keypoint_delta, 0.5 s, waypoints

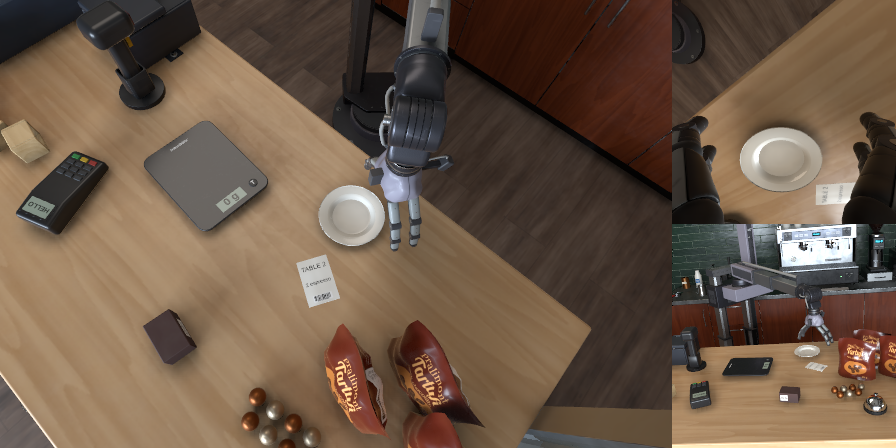R 126 701 349, 0 100 0, 24 0 -97, 126, tips 18 -88 138, 18 88 138, -18 88 138, -18 -88 138. Camera 746, 3 92 40, 100 -3 0

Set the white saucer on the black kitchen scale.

R430500493552500503444500496t500501500i500500501m500500501r500500501
